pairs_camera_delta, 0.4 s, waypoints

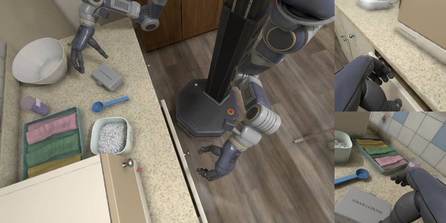R -302 -199 693, 15 64 75, -67 62 -40, 96, tips 15 -12 123, 21 106 124, 4 106 125, -13 107 122, -28 104 102. L 116 170 577, -60 21 77, 6 -95 31, 44, tips 15 -18 124, 21 -76 125, 4 -76 125, -12 -77 122, -27 -79 109. Camera 818, -11 -35 -93

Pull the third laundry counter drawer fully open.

R: position x=+0 y=+0 z=+0 | L: position x=+1 y=-1 z=+115 rotation rx=+10.4 ry=-2.1 rz=-19.8 grip=+1 thumb thumb_x=+0 thumb_y=+0 thumb_z=+0 index index_x=+0 index_y=+0 index_z=+0 middle middle_x=+0 middle_y=+0 middle_z=+0 ring ring_x=+0 ring_y=+0 ring_z=+0 little little_x=+0 little_y=+0 little_z=+0
